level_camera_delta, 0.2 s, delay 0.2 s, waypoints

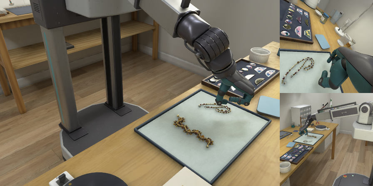R 286 425 605, -4 100 0, 100 4 4, 13, tips 17 25 103, 18 70 105, 7 36 87, -9 31 78, -18 32 70. Base. Camera 1234, 0 53 85, 100 0 0

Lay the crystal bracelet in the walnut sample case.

R438504425501466494499t500500500i499500500m500499499r500499499l500500500 B500500500
